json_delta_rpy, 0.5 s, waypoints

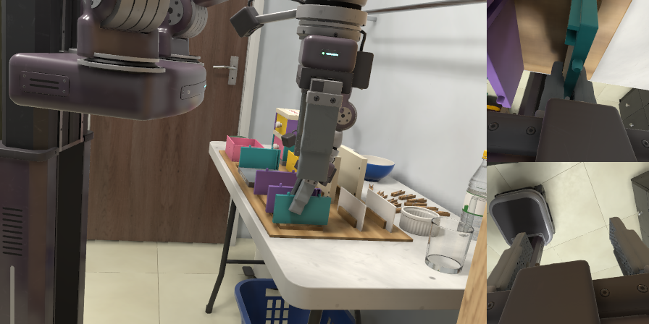R 344 -408 1021, 0 0 -100, 0 -100 0, 94. L 373 104 799, -30 -8 -95, 26 -97 0, 14. Base. Camera 299 -908 1124, -5 97 -23, 99 8 11

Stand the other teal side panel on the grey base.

{"right": {"position": {"x": 0.1, "y": 0.0, "z": 0.0}, "rotation": {"roll": -0.1, "pitch": 0.0, "yaw": 0.0}}, "left": {"position": {"x": -0.1, "y": 0.0, "z": 18.0}, "grip": 0.00}, "base": {"forward": 0.0, "left": 0.2, "turn_left": 0.0}}
